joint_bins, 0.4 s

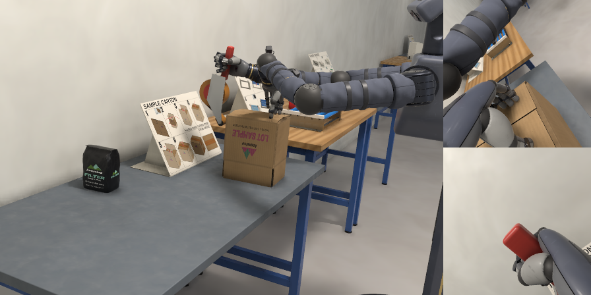R joints 77 -2 -71 46 125 17 21, 792 141 1231, 40 91 9, 87 -41 25, 0, tips 19 60 107, 20 40 77, 6 33 75, -8 28 72, -19 31 76. L joints 78 34 -69 84 -77 75 138, 560 79 1048, 1 -1 -100, -3 100 -1, 68, tips 15 -5 125, 21 -89 125, 4 -87 125, -12 -90 121, -27 -91 108. Torso joints 723. Base. Camera -58 1945 1446, 39 -88 -27, -90 -42 7

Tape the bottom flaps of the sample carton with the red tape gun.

128 127 129 126 125 127 130 0 128 128 128 128 128 128 128 128 128 128 128 128 128 128 128 128 128 128 128 128 128 128 197 129 130 127 128 128 128 128 126 128 128 128 128 128 128 128 128 128 128 128
